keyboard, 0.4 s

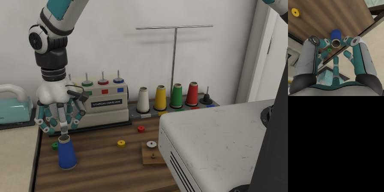R -230 377 570, 0 100 0, -99 0 -13, 48, tips 0 -32 146, 30 -10 146, 19 26 147, -19 26 146, -30 -10 146. Base. Camera 524, 1 44 90, 100 -2 0

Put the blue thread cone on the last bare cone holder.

> a1 f29 x1
